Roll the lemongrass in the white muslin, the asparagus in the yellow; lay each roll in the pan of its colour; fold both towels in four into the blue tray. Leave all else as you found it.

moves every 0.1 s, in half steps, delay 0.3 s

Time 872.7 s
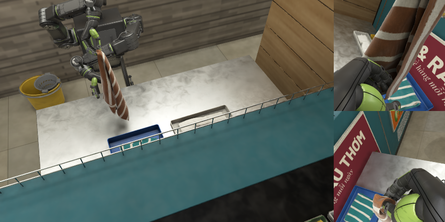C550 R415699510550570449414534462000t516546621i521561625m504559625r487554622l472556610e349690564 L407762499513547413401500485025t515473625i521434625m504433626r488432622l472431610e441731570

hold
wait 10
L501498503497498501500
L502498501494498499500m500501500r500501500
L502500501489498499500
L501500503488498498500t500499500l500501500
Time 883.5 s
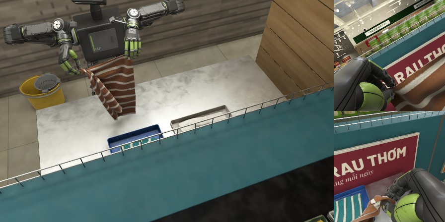C550 R388723505557576470460493409000t516546621i521561625m504559625r487554622l472556610e299710558 L444723529491580440488559580000t516450620i525445626m503450623r488452622l472450610e506712624

hold
hold
hold
hold
hold
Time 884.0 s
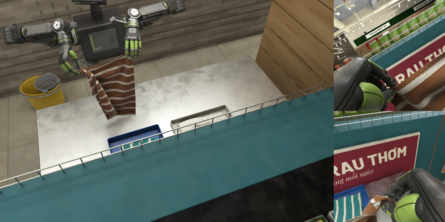C550 R388723505557577470460494409000t516546621i521561625m504559625r487554622l472556610e299710558 L444723529491579440488559580000t516450620i525445626m503450623r488452622l472450610e506713624

hold
hold
hold
hold
hold
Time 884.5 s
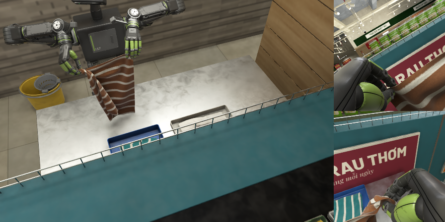C550 R388723505557577470460494409000t516546621i521561625m504559625r487554622l472556610e299710558 L444723529491579440488559580000t516450620i525445626m503450623r488452622l472450610e506713624

hold
hold
R503508504499498497500 L496490503499500497500
R506518505500498496500 L493482501497500496500
R511528506500498496500 L492476498496500495500
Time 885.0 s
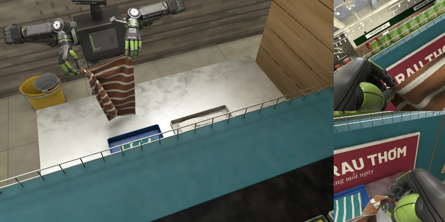C550 R388723505557577470460494409000t516546621i521561625m504559625r487554622l472556610e299710558 L444723529491579440488559580000t516450620i525445626m503450623r488452622l472450610e506713624

R515534506499498493500 L490470497494500495500
R519542507500498491500 L488466496493498492500
R518546509500498491500e497514492 L488462498491498491500t503478487
R520548510500498491500e497514492 L486460497491498491500
R520546510501496489500e501516489 L486458497491498491500
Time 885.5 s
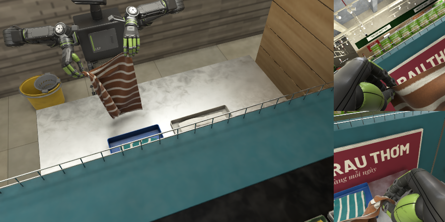C550 R390729505560574470461495408000t516546621i521561625m504559625r487554622l472556610e298712557 L443718528494578438490562578000t516450620i525445626m503450623r488452622l472450610e505710623

R522546509501496489500 L484456496490498493500
R526544511498498490500 L483456493490498493500
R531540514498500490500 L483460493490498493500
R536536517498500490500 L480464494491500495500
R540532519498498490500 L480468494494500499500
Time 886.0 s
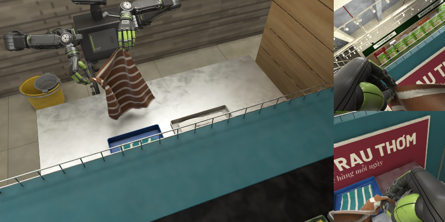C550 R396741507567568472463499407000t516546621i521561625m504559625r487554622l472556610e298717554 L439708526501573432494568573000t516450620i525445626m503450623r488452622l472450610e500705621

R542528519496498491500 L482474495496500500500
R538524518496500491500 L485480494496500498500
R535520516497500492500 L487482495496500498500
R528514512498500495500 L488484496
R521512511498500495500e525498491 L491488500497500501500
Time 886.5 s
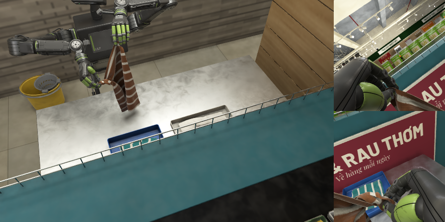C550 R406751511574562471464500407000t516546621i521561625m504558625r487554622l472556610e305719548 L434699524504569427495573569000t516450620i525445626m503450623r488452622l472450610e494701618

R511506508 L496492503
hold
hold
hold
hold
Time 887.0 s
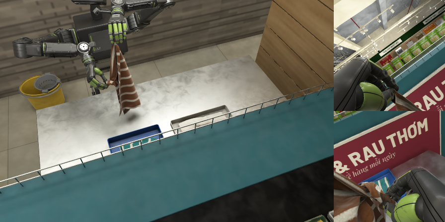C550 R413755513577557470464500407000t516547621i521561625m504559625r487554622l472556610e311719545 L432696522505567426496574567000t516450620i525445626m503450623r488452622l472450610e492699616

R499500502t502519490
Rt501511495i500488496m500494497r500503500l500502500
R499500502t499495501i500496499m500500499r500507500l500506500
R499500502499500502500t498484503i500503500m500505500r501508500
Rt498481503i500506500m500507500r500509500l500509500
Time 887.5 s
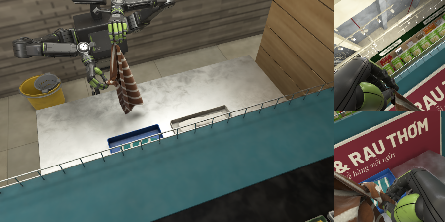C550 R413755513577557470464500407000t517547621i521561625m504559625r487554622l472556610e311719545 L432696522505567426496574567000t516450620i525445626m503450623r488452622l472450610e492699616

R498498504t499485502r500506500
R495496504t500491501i500506500m500506500r500507500l500508500
R493496505t500495500i500505500m500505500r500506500l500506500
R482490509
R468484513t500497500i500503500m500503500r500503500l500503500
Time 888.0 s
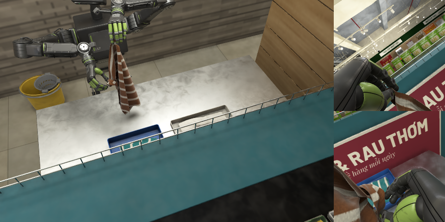C550 R413756513576557470464499407022t515529624i521565625m504565625r487565622l472566610e311719545 L432696522505567426496574567000t516450620i525445626m503450623r488452622l472450610e492699616

R459480517
R457482518t500498500i500502500m500503500r500502500l500503500
R459482517m500502500
R462482516t500498500i500502500m500502500r500502500l500502500
R465484516
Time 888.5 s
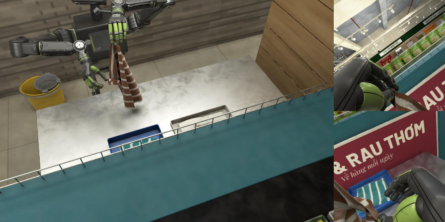C550 R407753515576557470464499407034t515523624i521571625m504571625r487571622l472573610e304720548 L432696522505567426496574567000t516450620i525445626m503450623r488452622l472450610e492699616

R468484515t500498500m500501500r500502500l500501500
R474486511i500501500r500501500
R482490509
R490494506
L501498503
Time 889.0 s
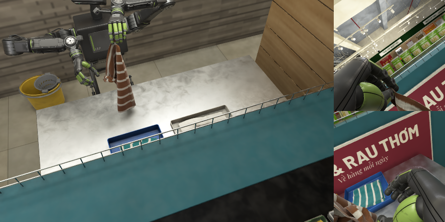C550 R396749519576557470464500407039t514520624i521573625m504574625r487574622l472576610e292722555 L432696522505567426496574567000t516450620i525445626m503450623r488452622l472450610e492699616

hold
hold
hold
hold
hold
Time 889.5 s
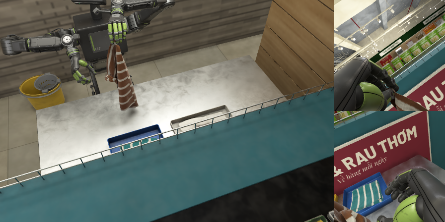C550 R394748520576557470464500407039t514520624i521574625m504574625r487575622l472576610e291723555 L432696522505567426496574567000t516450620i525445626m503450623r488452622l472450610e492699616

hold
hold
hold
hold
hold
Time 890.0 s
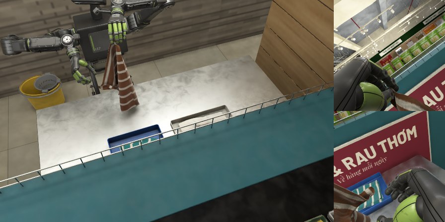C550 R394748520576557470464500407039t514520624i521574625m504574625r487575622l472576610e291723555 L432696522505567426496574567000t516450620i525445626m503450623r488452622l472450610e492699616

hold
hold
hold
hold
hold
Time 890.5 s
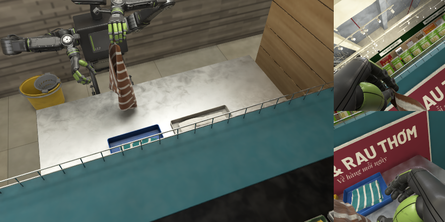C550 R394748520576557470464500407039t514520624i521574625m504574625r487575622l472576610e291723555 L432696522505567426496574567000t516450620i525445626m503450623r488452622l472450610e492699616

hold
hold
hold
hold
hold
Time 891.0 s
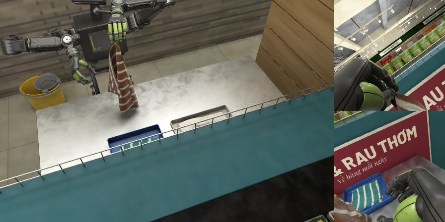C550 R394748520576557470464500407039t514520624i521574625m504574625r487575622l472576610e291723555 L432696522505567426496574567000t516450620i525445626m503450623r488452622l472450610e492699616

hold
hold
hold
hold
hold
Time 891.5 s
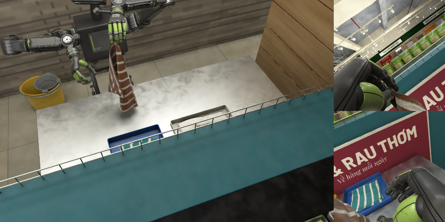C550 R394748520576557470464500407039t514520624i521574625m504574625r487575622l472576610e291723555 L432696522505567426496574567000t516450620i525445626m503450623r488452622l472450610e492699616

hold
hold
hold
hold
hold
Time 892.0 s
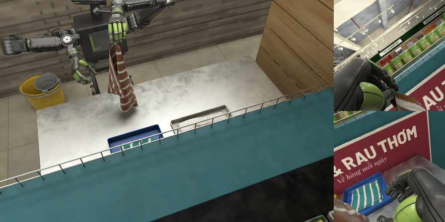C550 R394748520576557470464500407039t514520624i521574625m504574625r487575622l472576610e291723555 L432696522505567426496574567000t516450620i525445626m503450623r488452622l472450610e492699616

hold
hold
hold
hold
hold
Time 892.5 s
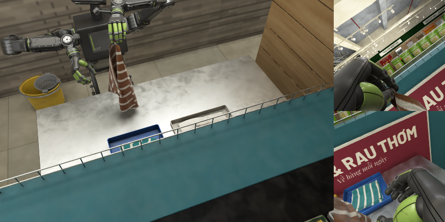C550 R394748520576557470464500407039t514520624i521574625m504574625r487575622l472576610e291723555 L432696522505567426496574567000t516450620i525445626m503450623r488452622l472450610e492699616

hold
hold
hold
hold
hold
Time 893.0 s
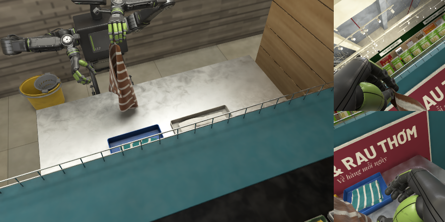C550 R394748520576557470464500407039t514520624i521574625m504574625r487575622l472576610e291723555 L432696522505567426496574567000t516450620i525445626m503450623r488452622l472450610e492699616

hold
hold
hold
hold
hold
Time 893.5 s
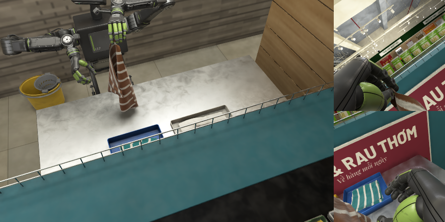C550 R394748520576557470464500407039t514520624i521574625m504574625r487575622l472576610e291723555 L432696522505567426496574567000t516450620i525445626m503450623r488452622l472450610e492699616

hold
hold
Le495492509
Le487478525
Le479466536
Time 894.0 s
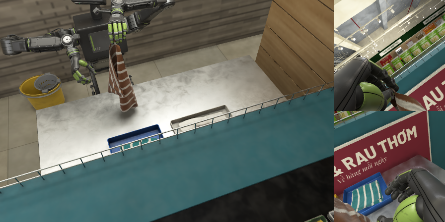C550 R394748520576557470464500407039t514520624i521574625m504574625r487575622l472576610e291723555 L432696522505567426496574567000t516450620i525445626m503450623r488452622l472450610e492699616

Le474462541
Le469462542
Le465464541
Le462466539
Le460468538
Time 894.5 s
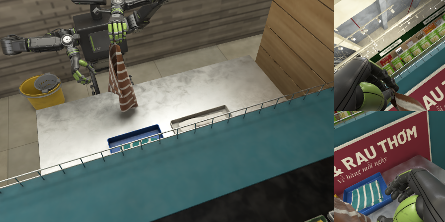C550 R394748520576557470464500407039t514520624i521574625m504574625r487575622l472576610e291723555 L432696522505567426496574567000t516450620i525445626m503450623r488452622l472450610e488693623

R499498502500498500500 L500496504500504500500
R496498498500494500500 L499496506499508502500
R496498495502488501500 L500498504498512504500
R495500493502484501500 L498498504496516503500
R491498491500482500500e469520520 L497498505495518504500
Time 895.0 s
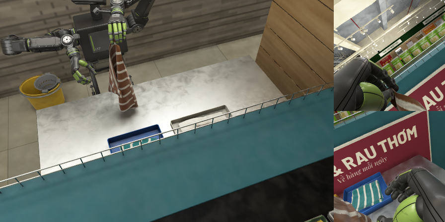C550 R393748520577557471465500406039t514520624i521574625m504574625r487575622l472576610e290724556 L431696522503567426497574567000t516450620i525445626m503450623r488452622l472450610e480686633

R489498490498480499500 L496498507495520504500
R491496491498480499500 L495498509497522505500
R491500491500480500500 L494496508497524505500
R491500491502480501500 L497498505496524507500
R491500491500480500500 L497498505495522506500
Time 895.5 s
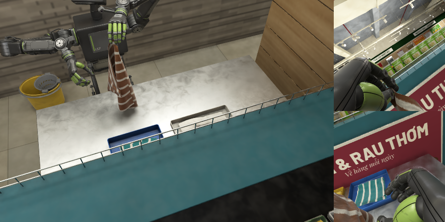C550 R391748518580557482479500402039t514520624i521574625m504574625r487575622l472576610e283729560 L430696523491565425504576565000t516450620i524445626m503450623r488452622l472450610e486689633

R491498491500480500500 L497498505495522504500
R489498490500478500500 L495496506497522505500
R489498490500478500500 L495496506497522505500
R491498491500480500500 L495498506497522505500
R491498491500480500500 L495500504499522506500
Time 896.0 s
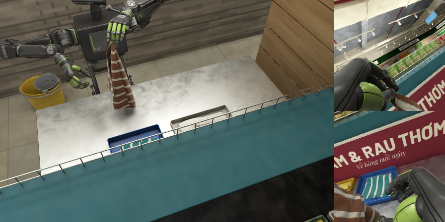C550 R389749515582558498497500400040t514520624i521574625m504574625r487575622l472576610e278735563 L428696524472562426514578561000t516450620i524445626m503450624r488452622l472450610e494696632

R491498491500480500500 L497498505499524506500i495519491
R491498491498478499500 L495496504497524505500e465464520
R489498492497478501500 L495492506496522507500
R492500489500478500500 L495498506499522506500
R497500489500476500500 L498498504499522506500e495500488
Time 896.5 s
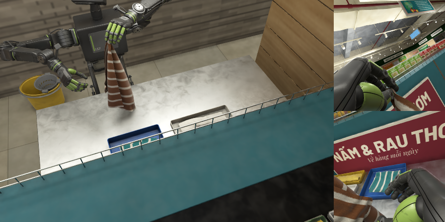C550 R386749512580558516519501402040t514520624i521574625m504574625r487575622l472576610e277739564 L426696524452558434522581555000t515449620i524445626m503450624r488452622l472450610e492693634

R496500491500476500500 L498498504500522504500
R495500493500476500500 L496500503500522504500
R496498495500478500500 L493498505499522506500
R496498495498478499500 L495498506499522506500
R498500495498478499500 L495498504500522504500e504512471
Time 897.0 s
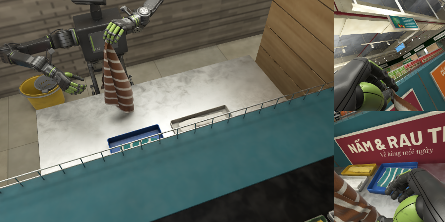C550 R384749509576557531537501407040t514520624i521574625m504574625r487575622l472576610e278740561 L424695525438555444528582549000t515449620i524445626m503450624r488452622l472450610e490692632

R500500496500478500500 L496498503502522505500e509518466
R500500496499478502500 L496498503502524505500e512522464
R500500496499480502500 L495498504500524504500e511524461
R502500496500484500500 L494498503500522504500e509526462
R501500498500484500500 L494498503502522505500
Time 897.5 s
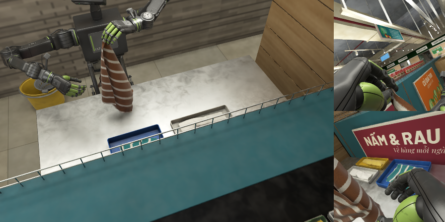C550 R382750508568557546556500417040t514520624i521574625m504574625r487575622l472576610e282742556 L421695526426552458534583543000t515449620i524445626m503449624r488452622l472450610e491695625

R500498500500484500500 L494498503502522505500
R501498498500484500500 L494498503502522505500
R502500496500484500500 L494498503503524504500
R502500496500484500500e525512477 L495498502503524504500
R503498499500482500500e530526473 L495498502502522505500
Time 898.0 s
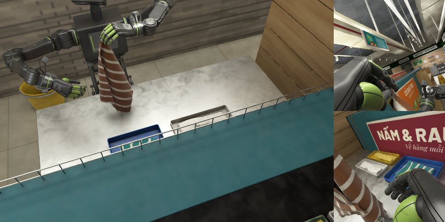C550 R382750507559558556569501427040t514520624i521574625m504574625r487575622l472576610e287742552 L419695527416549476539584536000t515449620i524445626m503449624r488452622l472450610e492700616

R501500498500482500500e529538475 L494498503502522505500
R501498498500484500500e535542471 L494498503503522504500
R501498498500484500500e540542471 L494498503503524504500
R501500498500484500500e541540474 L494500503503522504500
R501498498498484499500e546536477 L491498504503522504500
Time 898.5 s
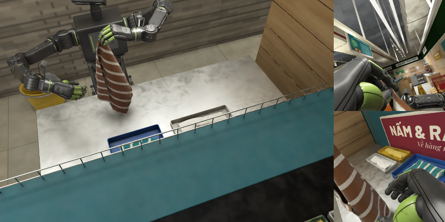C550 R382751505549557566580501440040t514520624i521574625m504574625r487575622l472576610e296749544 L417695527411546497544585529000t515449620i524445626m503449624r488452622l472450610e487704604

R503498499497484501500e554540474 L491498504503524504500
R501500498500484500500e558538476 L494498503503522504500
R501500498500484500500e562532476 L495498502503520504500
R501500498500486500500e562530480 L495498502503520504500
R502498501500488500500e558524485 L494498503503516504500
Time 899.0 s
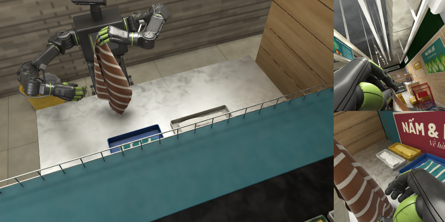C550 R381751505539558571588500452040t514520624i521574625m504574625r487575622l472576610e305758539 L415695528411544516546586522000t515449620i524445626m503449624r488452622l472450610e482708595

R501498503500490500500e547514488 L495498506501512503500
Re531510493 L499500506502508501500
hold
hold
hold
